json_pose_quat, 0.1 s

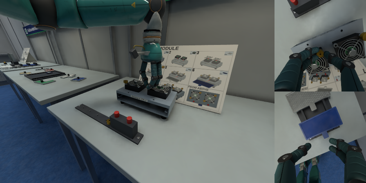R 367 -337 194, 25 -9 -96, -36 -93 -1, 47, tips 0 -33 145, 12 31 146, -12 31 146. L 506 191 120, 1 0 -100, 43 90 0, 11, tips 0 17 145, 12 -11 146, -12 -10 147. Base. Head 32 25. Camera 186 48 249, 77 48 -42, 53 -85 0
{"right": {"position": [0.367, -0.337, 0.194], "rotation": [0.019, 0.974, -0.183, 0.131], "gripper": 0.047, "thumb": [0.000, -0.033, 0.145], "index": [0.012, 0.031, 0.146], "middle": [-0.012, 0.031, 0.146]}, "left": {"position": [0.506, 0.191, 0.120], "rotation": [0.004, 0.222, 0.975, 0.001], "gripper": 0.011, "thumb": [0.000, 0.017, 0.145], "index": [0.012, -0.011, 0.146], "middle": [-0.012, -0.010, 0.147]}, "base": [0.000, 0.000, 0.000], "head": [0.555, 0.436]}

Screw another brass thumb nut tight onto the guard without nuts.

{"right": {"gripper": 0.048, "index": [0.012, 0.032, 0.146], "middle": [-0.012, 0.032, 0.146]}, "left": {"rotation": [0.004, 0.448, 0.894, 0.000], "gripper": 0.000, "thumb": [0.000, 0.011, 0.142], "index": [0.012, -0.005, 0.144], "middle": [-0.012, -0.004, 0.145]}, "head": [0.554, 0.436]}
